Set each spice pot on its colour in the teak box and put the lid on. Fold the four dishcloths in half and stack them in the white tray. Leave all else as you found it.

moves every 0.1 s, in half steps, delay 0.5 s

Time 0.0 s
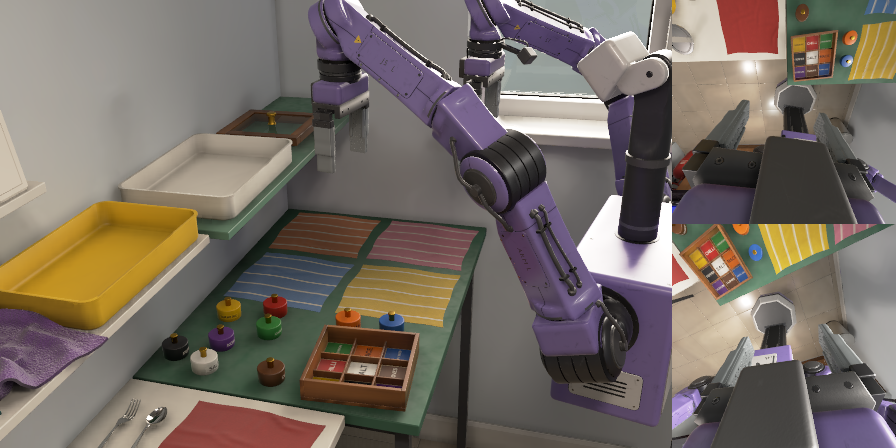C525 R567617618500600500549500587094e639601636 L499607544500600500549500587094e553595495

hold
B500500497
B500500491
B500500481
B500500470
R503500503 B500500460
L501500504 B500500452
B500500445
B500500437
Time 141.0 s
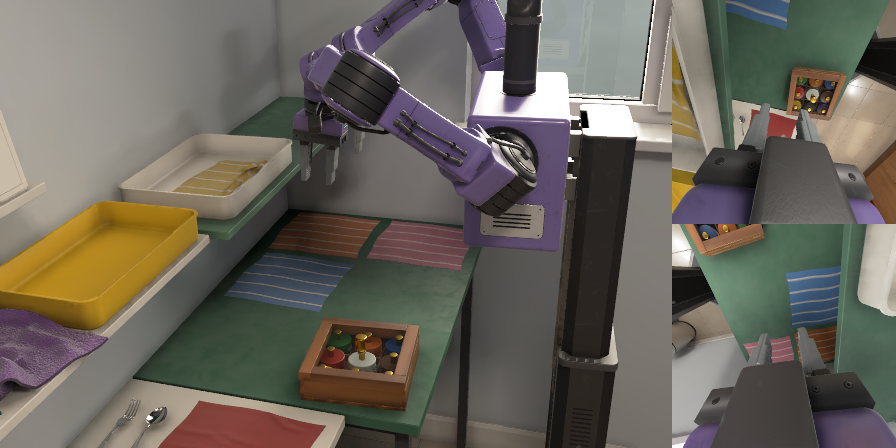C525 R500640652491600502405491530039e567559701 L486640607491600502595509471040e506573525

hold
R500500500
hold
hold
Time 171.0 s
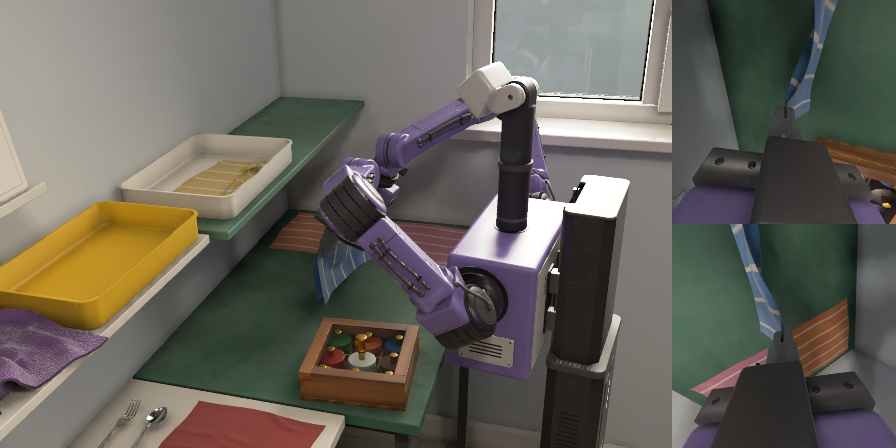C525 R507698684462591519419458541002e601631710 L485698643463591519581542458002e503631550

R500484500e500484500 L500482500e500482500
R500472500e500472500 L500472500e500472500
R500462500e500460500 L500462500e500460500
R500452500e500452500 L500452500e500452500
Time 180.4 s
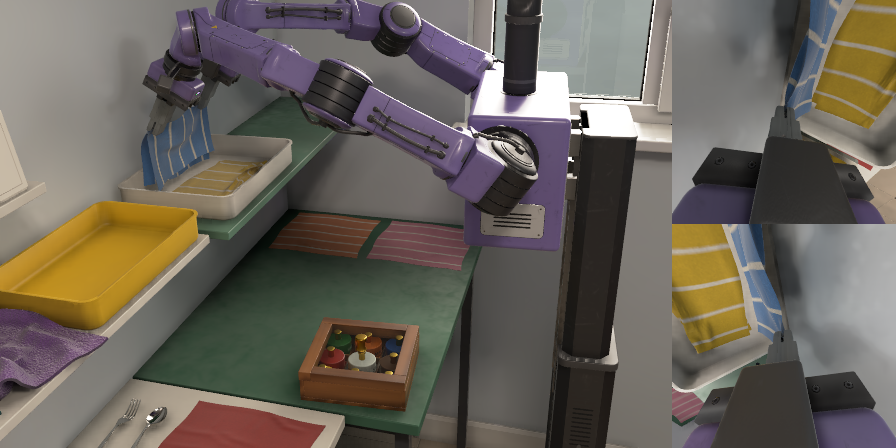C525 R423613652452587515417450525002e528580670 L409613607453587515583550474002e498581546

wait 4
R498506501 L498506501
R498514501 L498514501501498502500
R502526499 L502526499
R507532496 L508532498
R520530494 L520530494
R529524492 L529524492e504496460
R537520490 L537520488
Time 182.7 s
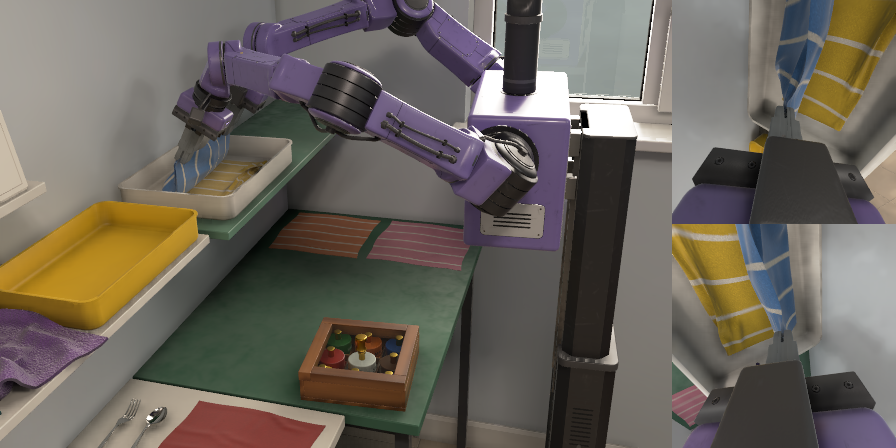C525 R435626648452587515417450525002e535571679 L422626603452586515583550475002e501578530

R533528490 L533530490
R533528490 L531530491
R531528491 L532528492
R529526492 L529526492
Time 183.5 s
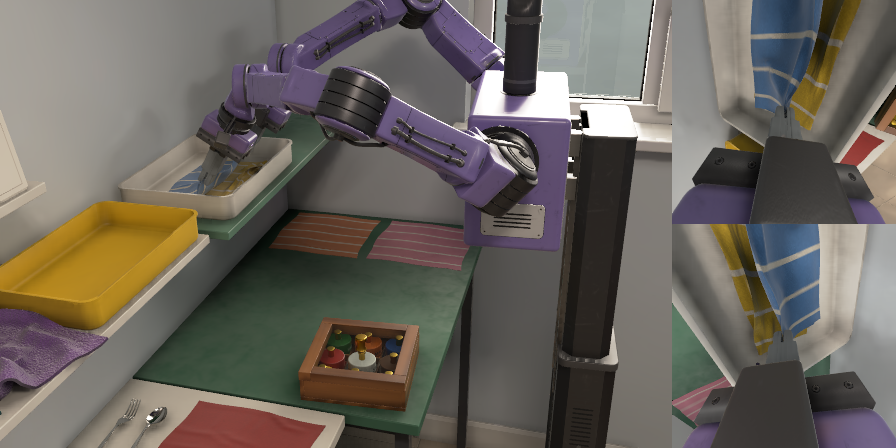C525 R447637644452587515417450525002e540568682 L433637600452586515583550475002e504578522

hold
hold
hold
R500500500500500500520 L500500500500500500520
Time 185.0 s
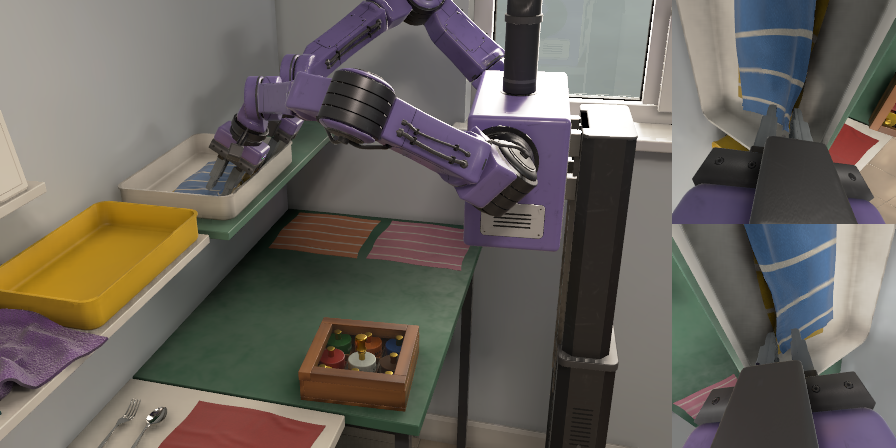C525 R452641643452587515417450525022e541566682 L438641598452586515583550475022e505578518

R529446492 L529446492e521482485
R529448492 L529446492e522482486
R528450492 L528452492e520484487
R523460493 L521460493e518488491
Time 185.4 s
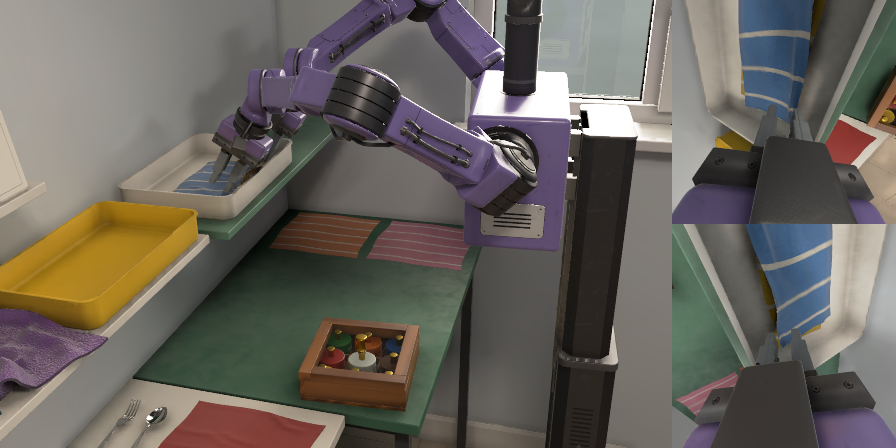C525 R454637642452587515417450525022e544564683 L440637598452586515583550475022e507576517

R516470496 L516470496e512490494
R510484497 L510484497
hold
hold
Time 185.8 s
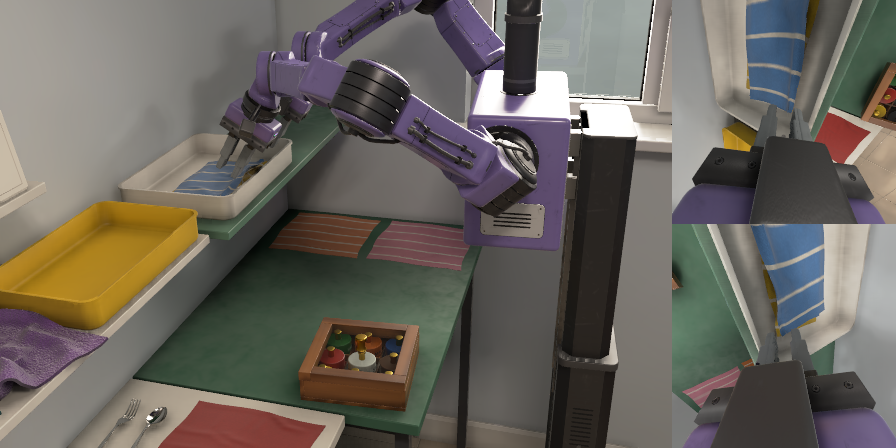C525 R459629641452586515417450525022e549560683 L445629596452586515583550475022e510574514

hold
R511500499498500496503 L511500499499500498500
R522502500497500495506e506502512 L524502499497500495505
R542504499496500488500e513500520 L541504497497498490500
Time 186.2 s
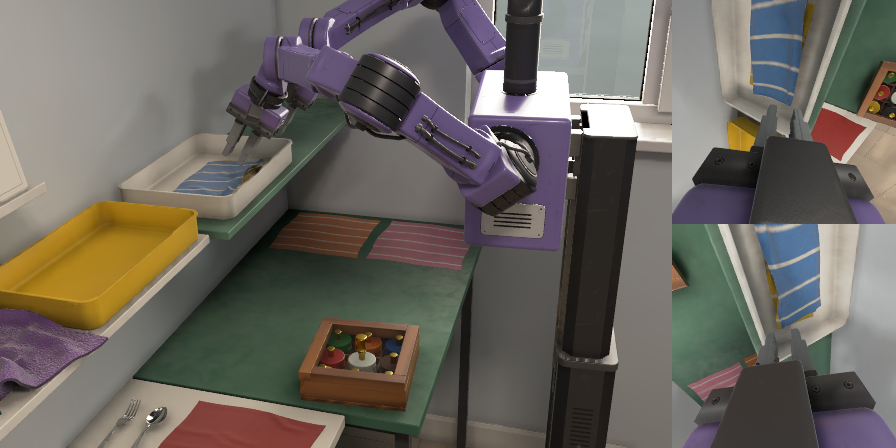C525 R462623640452586515417450525022e552558684 L448623595452586515583550475022e513572512

R556506500495500487505 L555506498494498485509
R575508502494500480500 L573508498494500480500
R588512504493500477504 L588512500493500477505
R599522509492500472500 L598522508491500473500e510486506
R604530518492500471503 L603532516491500469500
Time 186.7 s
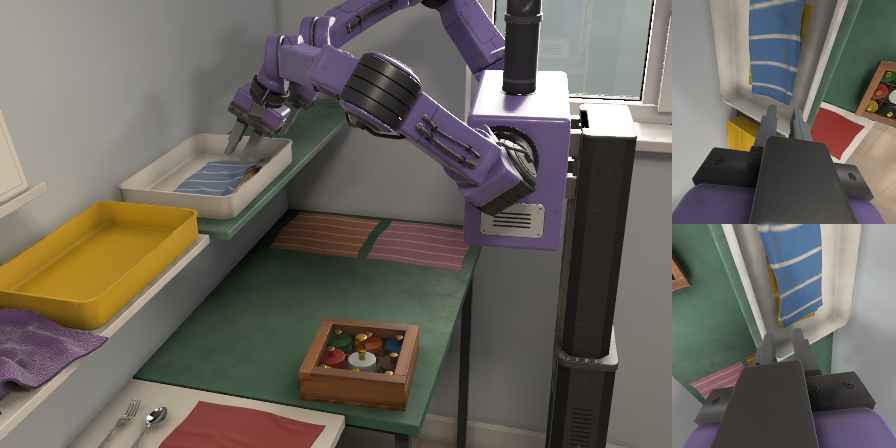C525 R463623639453587515417451526028e552558684 L449623595453587515583550474022e513572512

R600544532491500469500 L599546530490500467500
R588554544490500467500e524524564 L588556540491500469500
R575564554491500469500e516534566 L574564552492500471500
R562568558492500472500 L560566559492500472503
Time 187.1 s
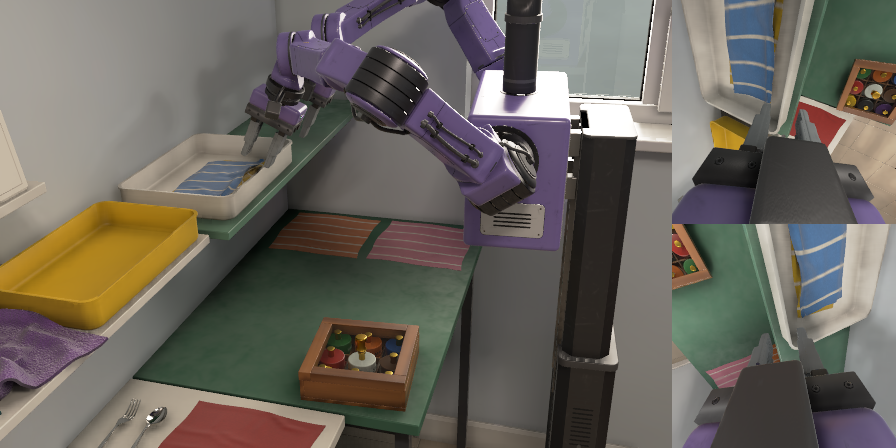C525 R473624639460591512413459527037e557557688 L459624595460591512587542474038e516569512

R550566557494500476500 L548564558493500477500
R543558552494500480500 L541558553494500480500
R535550542495500482500 L534550543496500484500
R529540534495500487500 L527540535497500486500
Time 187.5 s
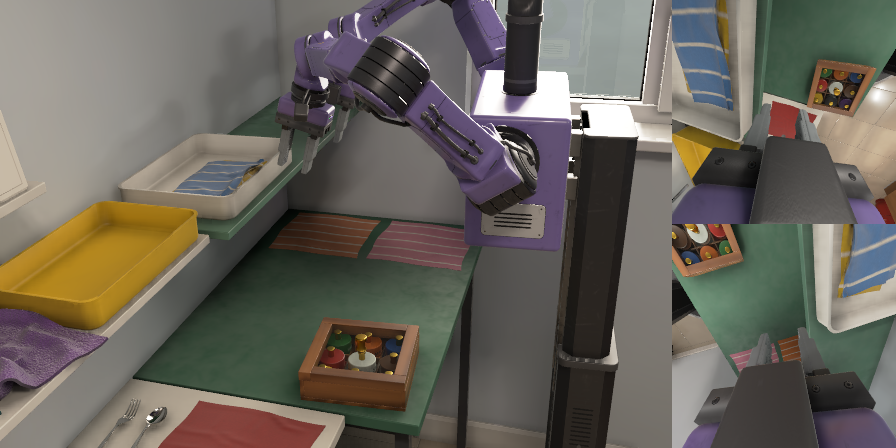C525 R491630644478597506407477529040e562558697 L477631599478597506593523472038e516567516

R521530527497500490500 L523530527497500490500
R515522521498500492500 L516522519498500492500
L510514511
R505506504
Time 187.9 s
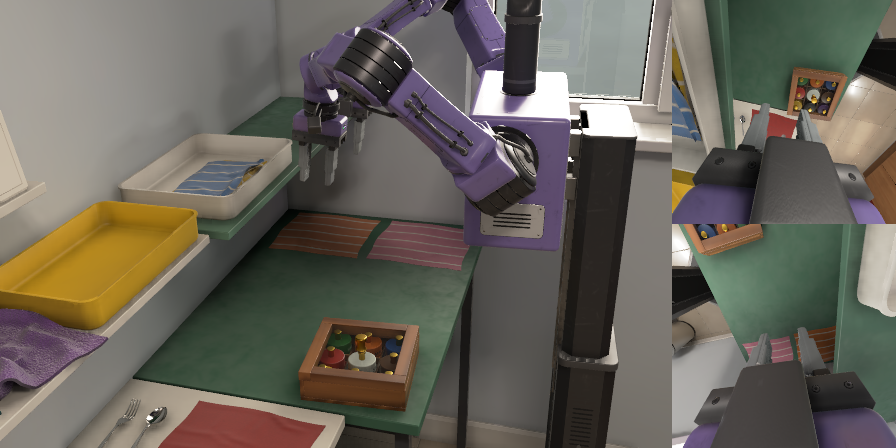C525 R500640652491600503405490529040e565564707 L486640607491600502595509471041e511567528

L501502502
hold
R500500500
hold
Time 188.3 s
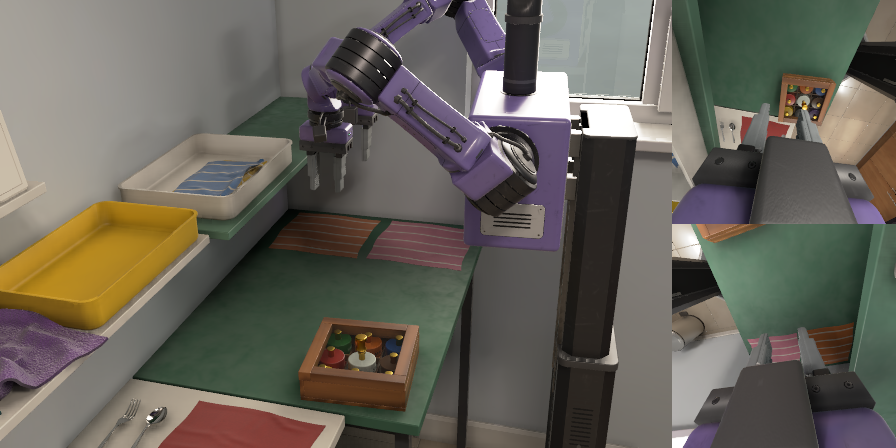C525 R504647658498600500404498529040e566568711 L490647613498600500596501471041e508568535

B500500497
B500500488
B500500475
R503500501 B500500462
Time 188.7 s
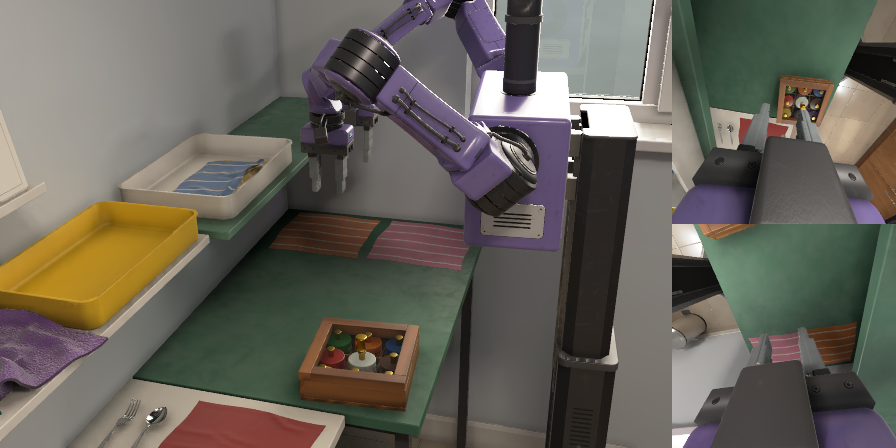C525 R505648659500600500404500529040e566568712 L491648614500600500596500471041e508568536

B500500451
R503500505 B500500440
L502500503 B500500432
Le494506499 B500500426
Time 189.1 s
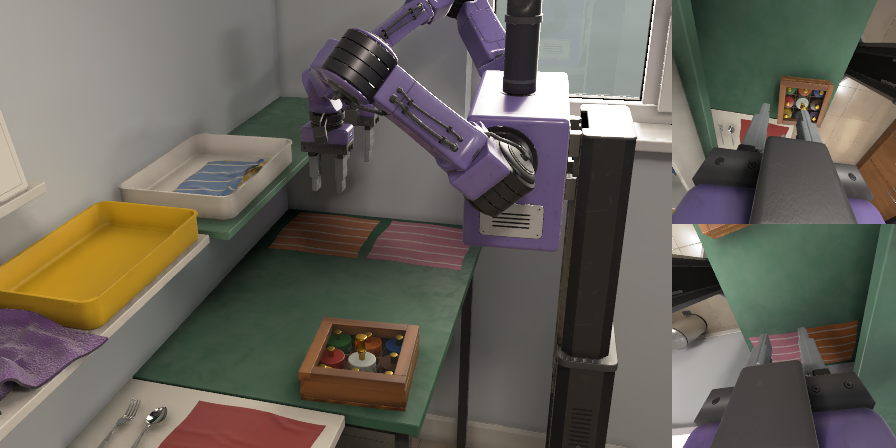C525 R506648660500600500405500530040e567568712 L491648615500600500595500470041e507568537

B500500422
B500500420
B500500420
L501498501500502500500 B500500423
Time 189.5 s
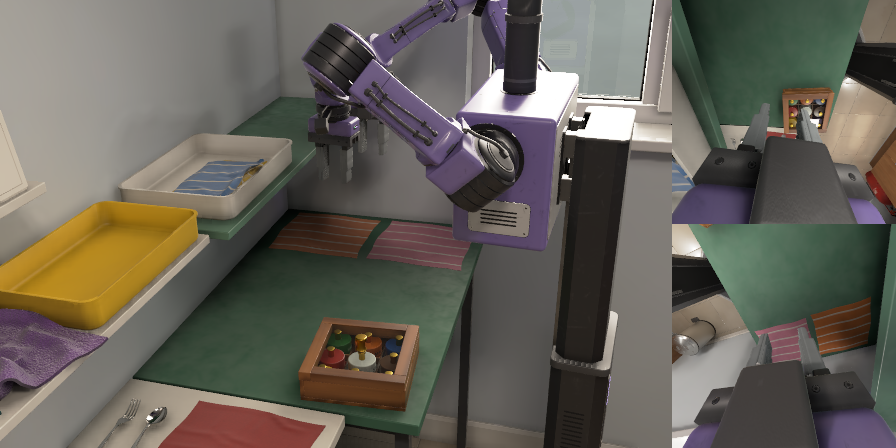C525 R515648671500600500410500543040e583568714 L494648629500600500591500458041e499568549

B500500428
B500500436
L499500497 B500500445
B500500455
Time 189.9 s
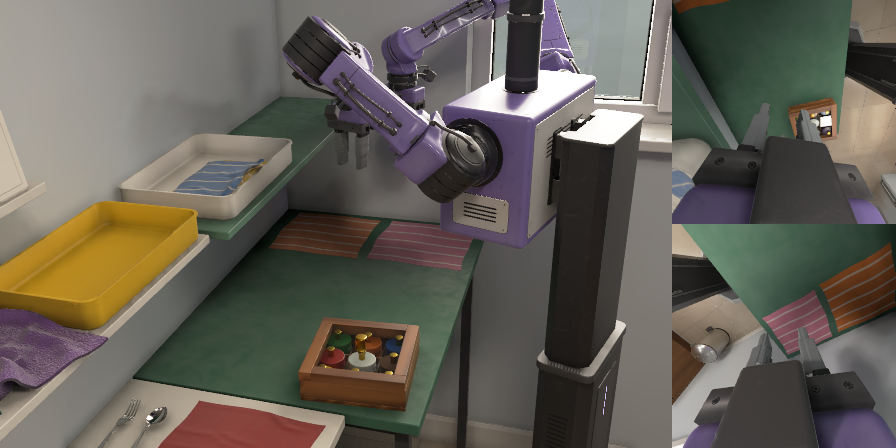C525 R535648689500600500423500564040e608568714 L505649652500600500577500436041e490569571

B500500467
L496500498 B500500480
R496500498
L496500498500498500500
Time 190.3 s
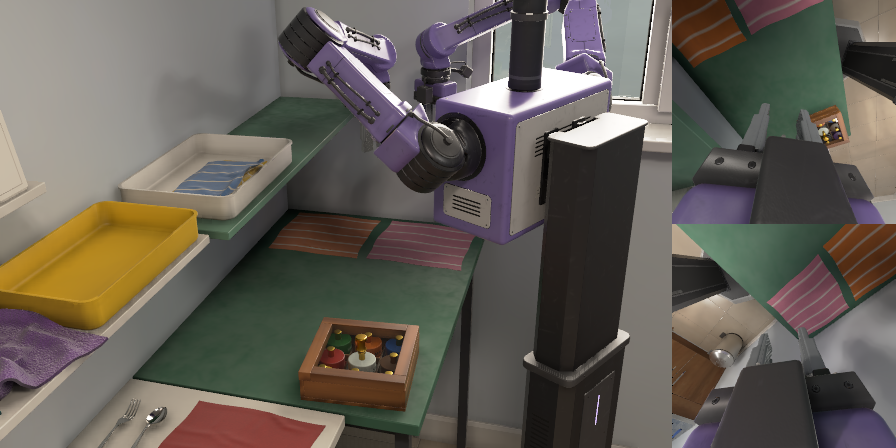C525 R553648698500600500436500577040e632568708 L516648668500600500564500423041e486569593

hold
hold
hold
hold
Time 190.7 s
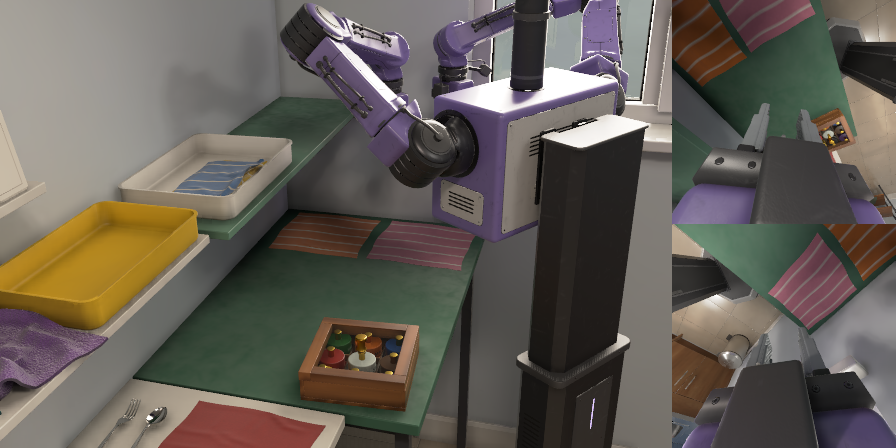C525 R563648701500600500444500583040e643568703 L524648675499600500555500417041e486569604

R498510504500498500500 L501510503500498500500
R496522509501496498500 L500522504501496498500
R491538516502492496500 L501538507502492496500
R489550521504488495500 L502552510502490496500
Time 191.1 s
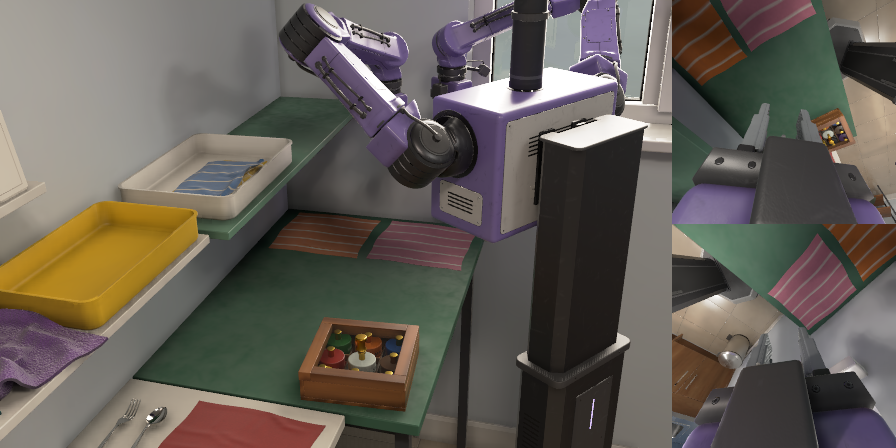C525 R563648701500600500444500583040e643568703 L523648675500600500556500417041e486569604

R485568529504486495500 L504568515503486497500
R483580534507482494500 L507580518504484495500e496528533
R482592540507480494500 L509592519505480493500e496536540
R480600541508478492500e439546534 L508600521505478493500e495540541
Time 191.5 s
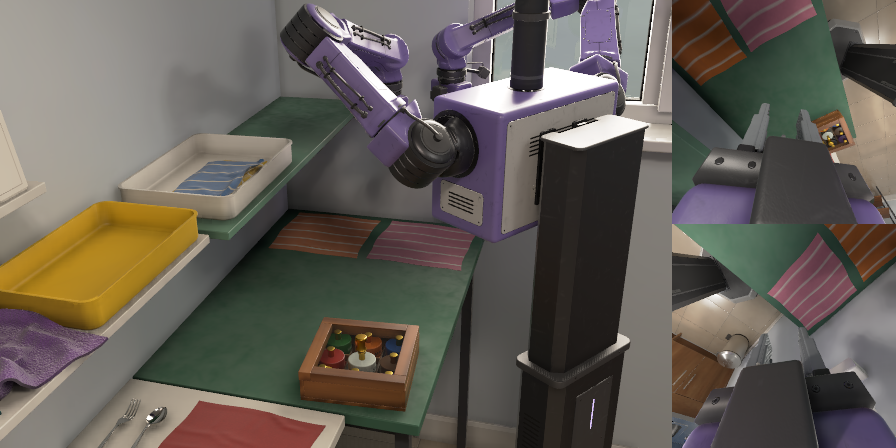C525 R562650702500600500443500582040e642568704 L523650675500600500557500418041e486569605

R478606545508478492500 L506604520507478494500e500542544
R478608545508478492500 L507606523507478494500e504544545
R478608545510478493500 L507606523507478494500e508546547
R478606545510478493500 L508606521507478494500e510548548
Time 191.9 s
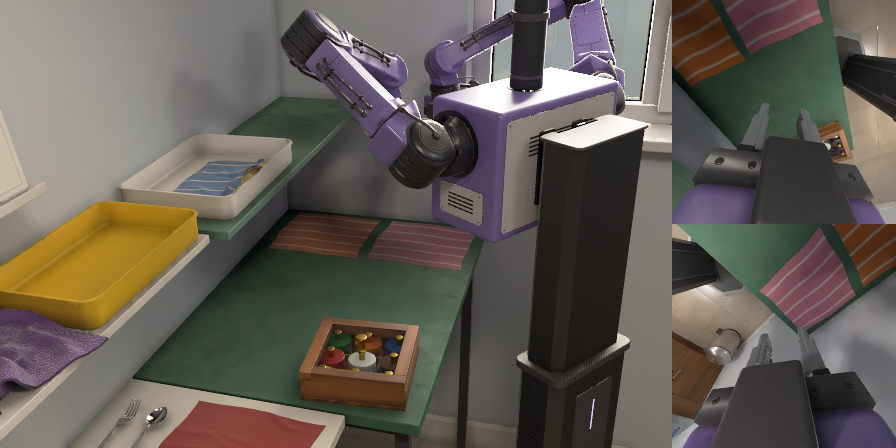C525 R560662707504600503436500577040e635571707 L524662678502600501564500423041e486572609

R479606543511476496500 L508604521507478494500e512548547
R480606546511476496500 L510604522509478495500e516552548
R483606549511476494500 L512604527509478495500
R488604553511476494500 L519604532509476495500
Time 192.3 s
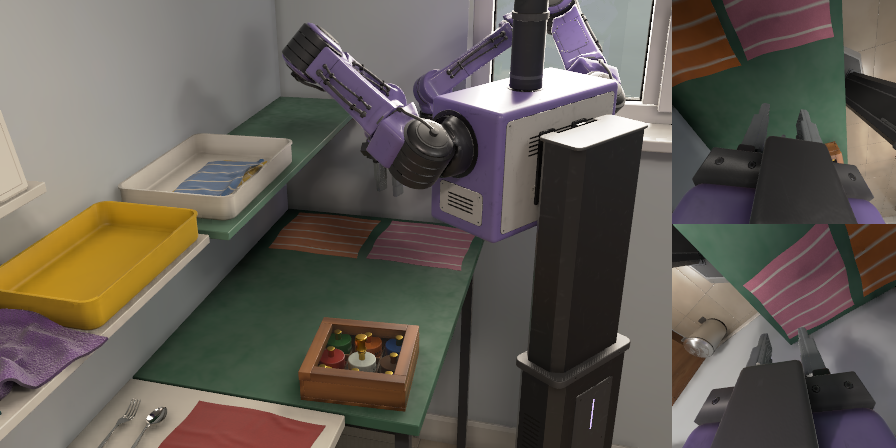C525 R556679714508599507427501568040e625580713 L525680682505600505573500432041e486580617

R494598559511476494500 L527598542509476495500
R502592564513478495500 L536592548509476495500
R511578566513480495500e484560506 L542578553509480495500e550562550
R516566564512482497500 L545566552511482496500e549558543
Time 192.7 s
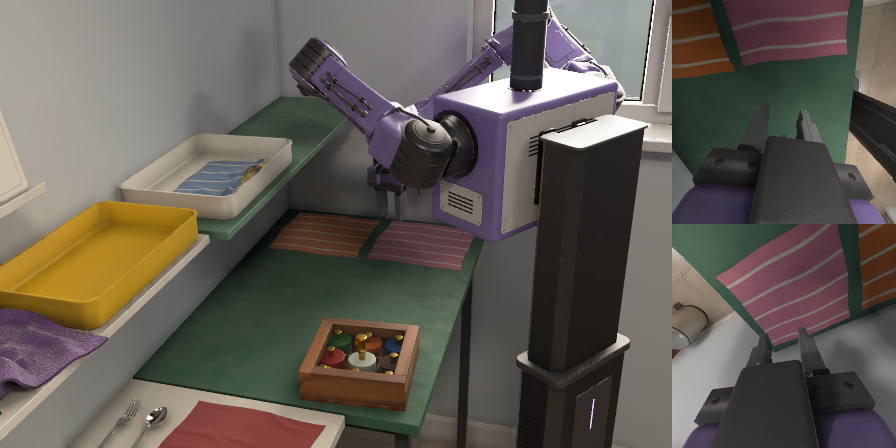C525 R553697722510598514418500558040e614590716 L527698685507599509582500442041e488588625

R518554558511484496500 L542552549510484498500
R519544552510486498500 L539542545508486497500
R517536542510488498500 L533534540505488498500
R514530537507490499500 L527530534505490498500
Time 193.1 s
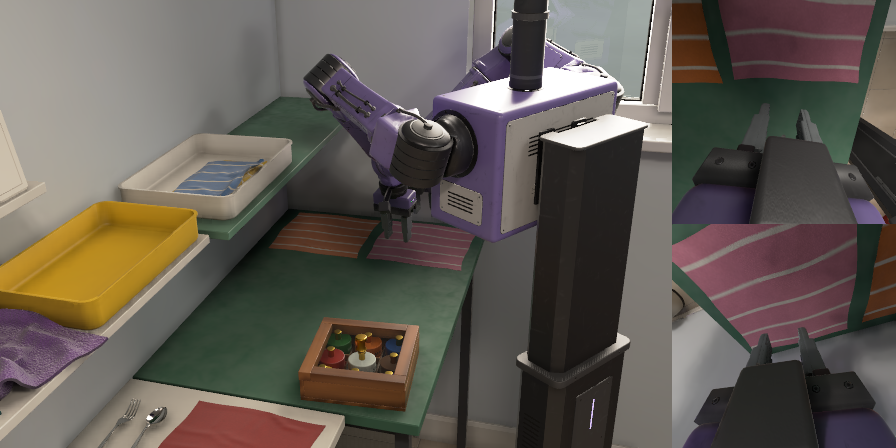C525 R552712730512597520412501548040e606601717 L530712691508599514588500452041e494598634

R510522528505492498500 L522522525504492500500
R508516521504494500500 L516516518504494500500
L510508511
hold
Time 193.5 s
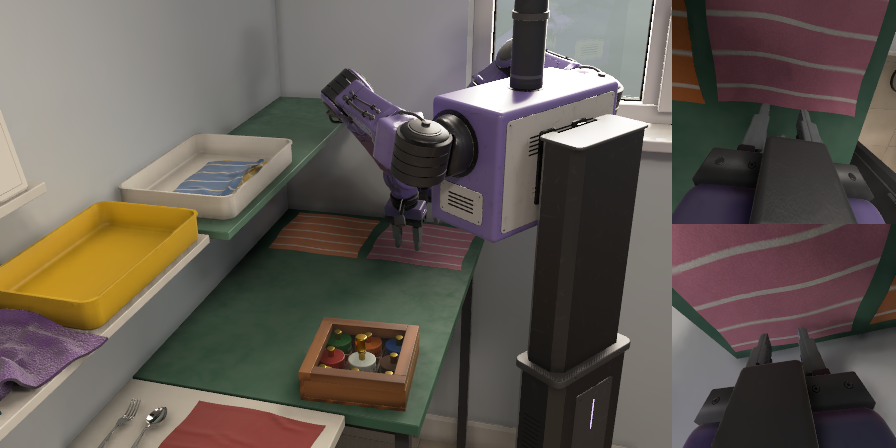C525 R555723740512595528408501539040e605609718 L538723700508598519592500461041e502607641

hold
R500500500
hold
hold
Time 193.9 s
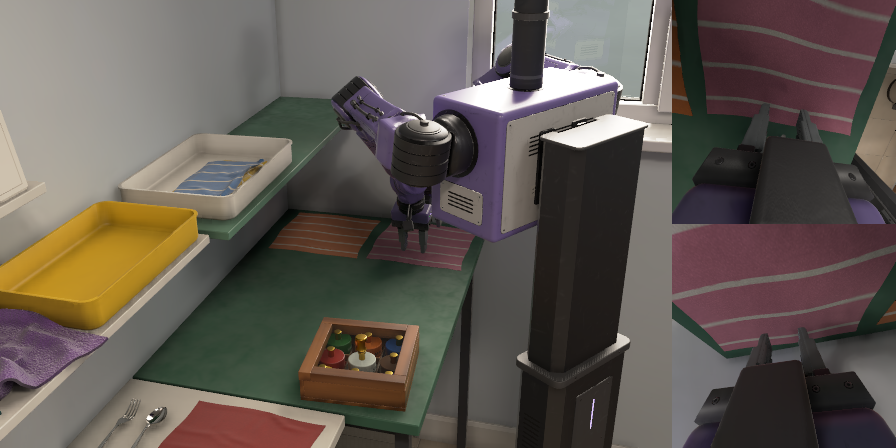C525 R557727746511594532406500534040e605613719 L542727705508597522594500466041e507612644

R499510502 L501510503
R498524504 L502528505
R499524502 L502536505
R499510497 L502528505
R499498497501500498500 L501516503
R499498497
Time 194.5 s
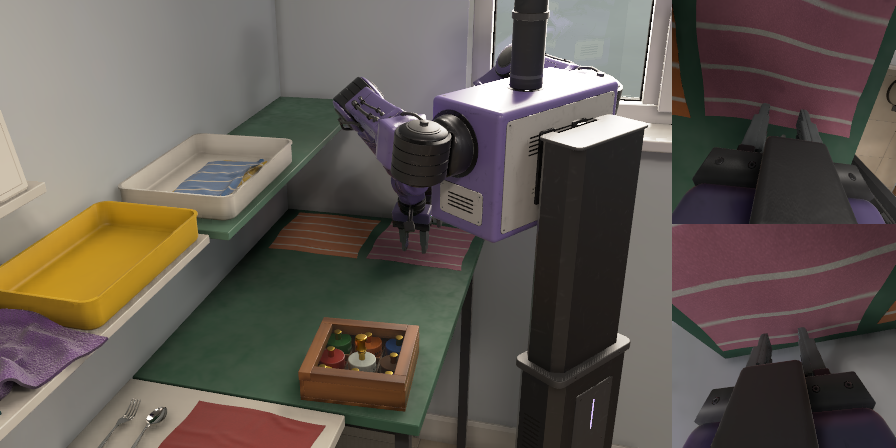C525 R557728746511594532406500533040e605613719 L542728705508597523594500467041e508613644

R500502500 L501506498
L500506500
L501506503
R502502501 L501506503
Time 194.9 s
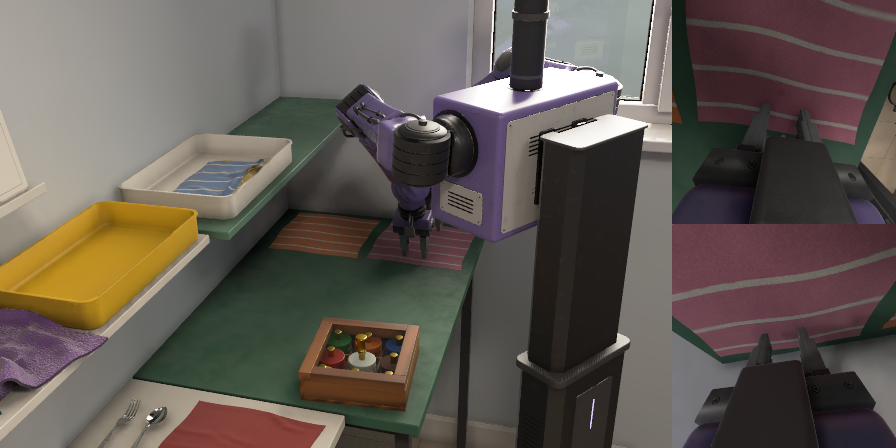C525 R557731747511594532406500533040e604615718 L542732706508597523594500467041e509617644

R502504501 L501504503500500500497
hold
L499504502
hold
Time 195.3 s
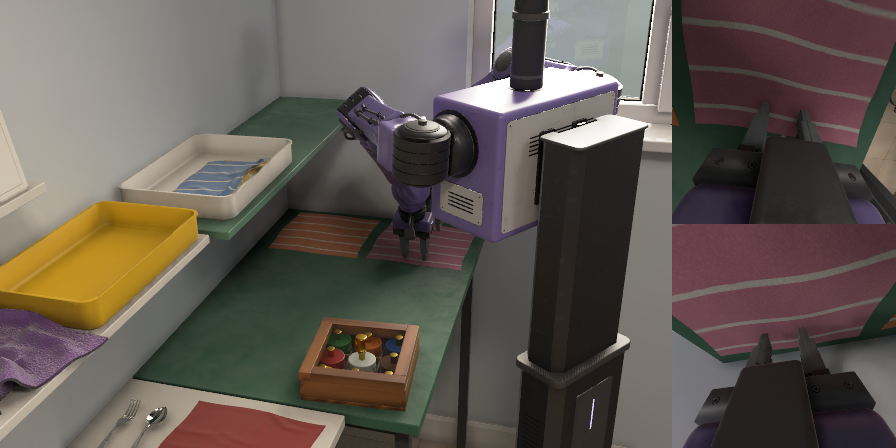C525 R557731746512594533406500533040e604615718 L543733706508597523594500467041e510618645

hold
hold
L499504502500500500503
hold
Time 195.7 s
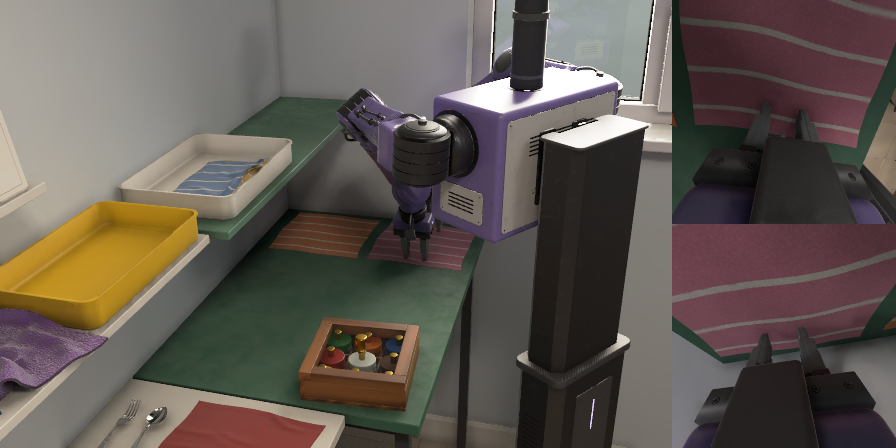C525 R557731746512594533406500533040e604616718 L543734706508597523594500467038e510619645

hold
L499504502501500498497
hold
hold
hold
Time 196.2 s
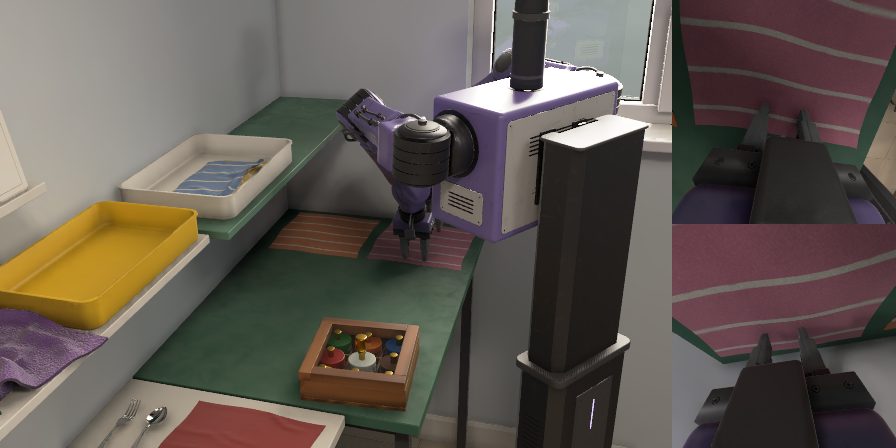C525 R557731746512594533406500533040e604616718 L543734706508597522594500467041e510619645

hold
R499502502
R499504502
R499504502 L502504501500500500503
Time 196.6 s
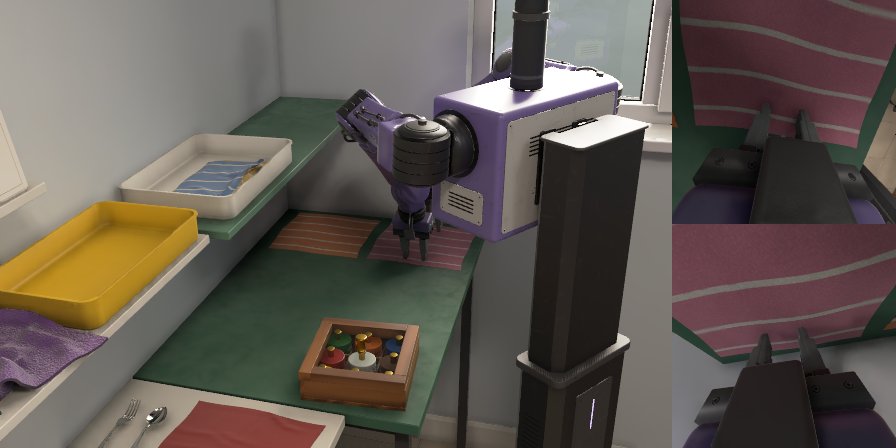C525 R557731746512594533406500533040e604616718 L543734706508597522594500466038e509619644

R499504502
R501504503
R501504503
R501506503 L500506500
R500508504
L500506500502500501500
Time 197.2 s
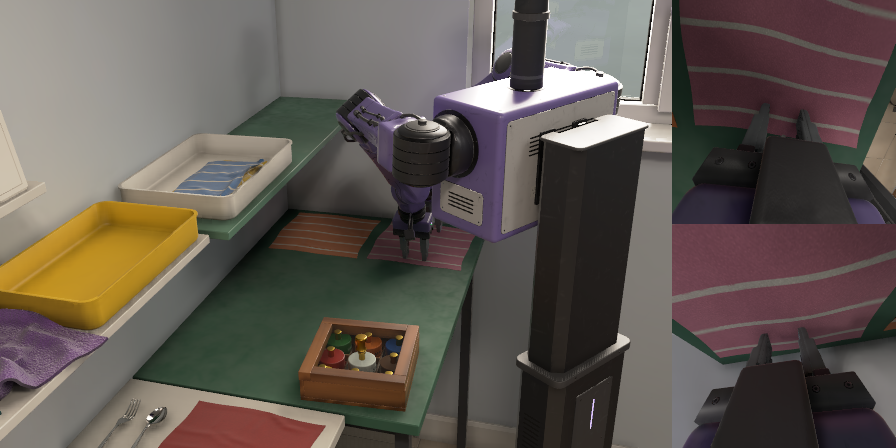C525 R557731747512594533406500533040e604616718 L543734706508597523594500467041e509619644

R499504502
L500504500
R500502500
R499504502
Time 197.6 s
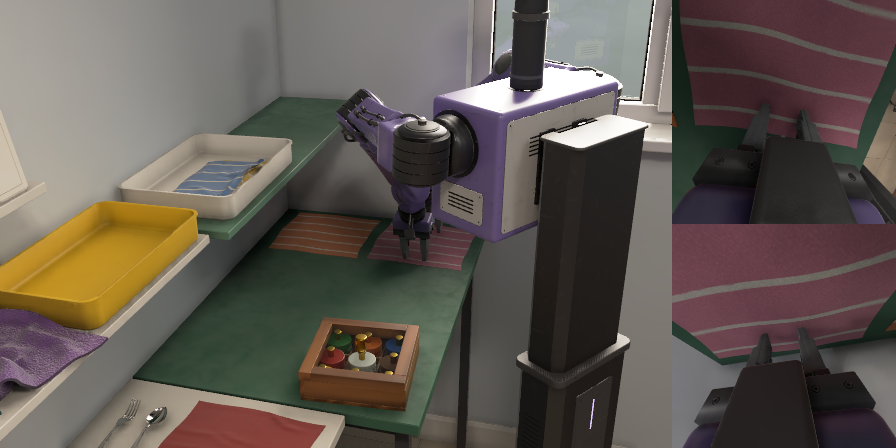C525 R557732747512594533406500533040e603616718 L543734706508597523594500467041e509619644

L500506500
hold
R501504503
hold
hold
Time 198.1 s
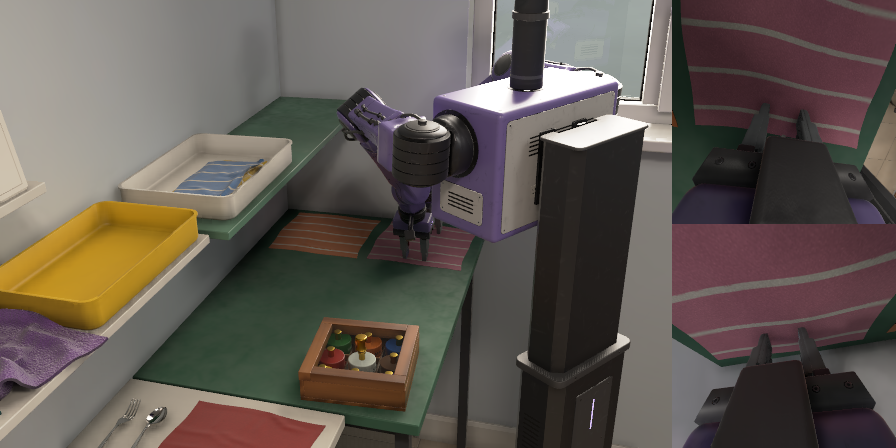C525 R557733747512594533406500533040e603617718 L543734706508597523594500467041e510618645

hold
hold
hold
hold
R501506503
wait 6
R501506503500500500495 L501508503498500499495
hold
L499506502
hold
R501506503498500499495 L499506502500500500494
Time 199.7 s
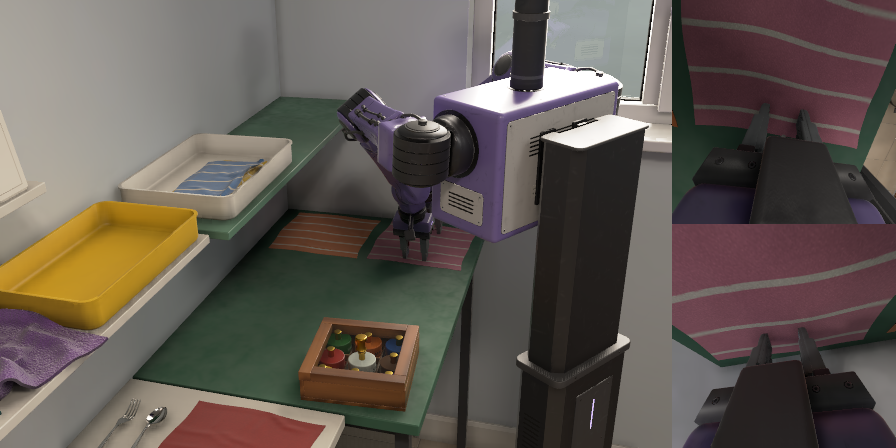C525 R557733747512594533406500533040e603617718 L543734706508597523594500467041e510619645

hold
hold
hold
R501508503500500500495 L499508502500500500495
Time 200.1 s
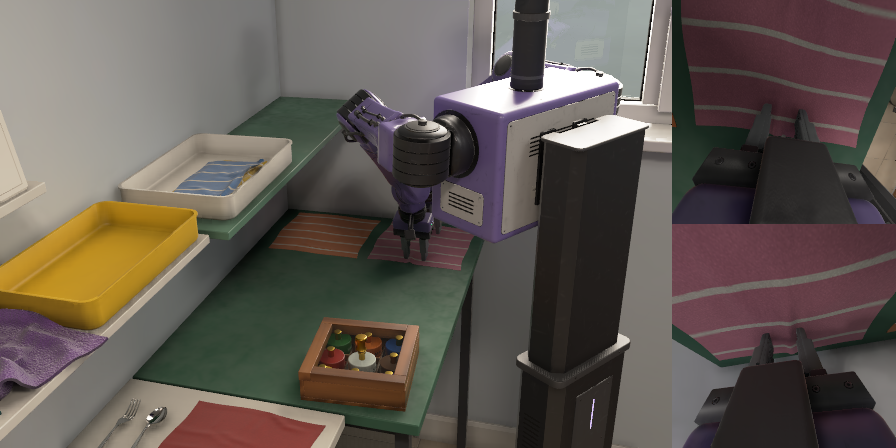C525 R557733747511594533406500533035e603617718 L543734706508597523594500467036e509619644

hold
L500506500
R501506503
R501506503500500500495 L499508502500502500495
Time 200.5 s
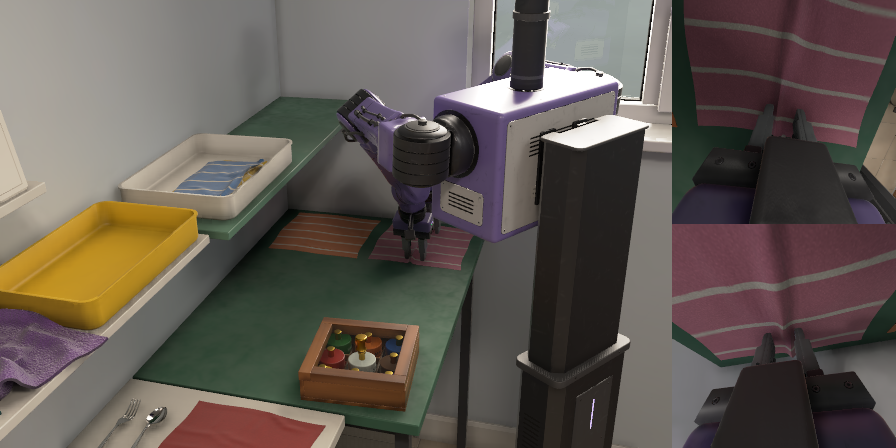C525 R557733747512594532406500533030e603617718 L543734706508597523594500467030e510619645

R501508503
hold
L499506502
R501506503500500500495 L499506502500500500495
hold
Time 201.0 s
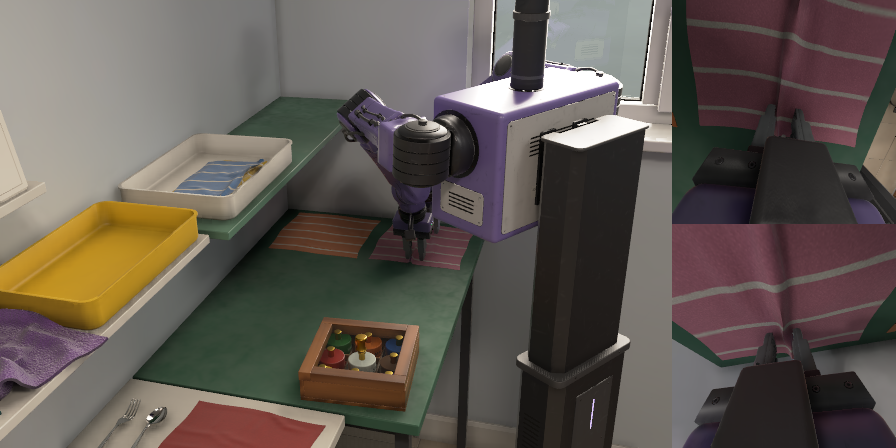C525 R557733747511594532406500533026e603618718 L543734706508597523594500467026e510619645

R501508503
L499508502
R501508503498500499495 L499508502500500500495
hold
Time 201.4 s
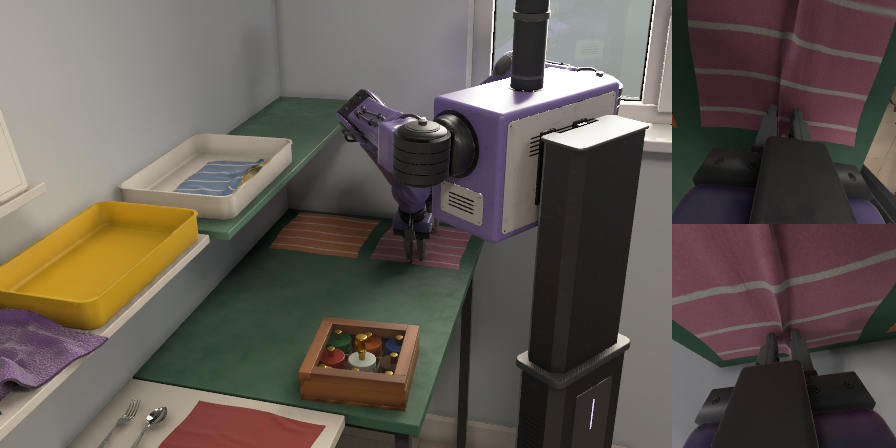C525 R557733747511594532406500533021e603617718 L543734706508597523594500466022e510619645

R499506502
L500506500
R501508503500500500494 L500506500500500500494
R501508503500500500494 L499508502500500500494
